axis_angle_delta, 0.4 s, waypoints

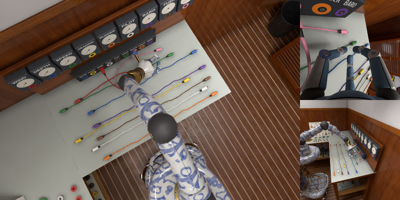R 677 -173 918, 28 -75 -59, -70 -59 41, 17, tips 0 -16 147, 15 8 147, -15 9 146. Base. Camera 342 50 2018, 16 -9 -98, -50 -87 0

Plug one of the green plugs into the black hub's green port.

position: 0.5 -2.4 -2.6; rotation: -0.10 -0.04 -0.99 12.6; gripper: 1.7; index: 0.0 0.0 0.0; middle: -0.1 0.0 0.0
base: 0.0 0.0 0.0
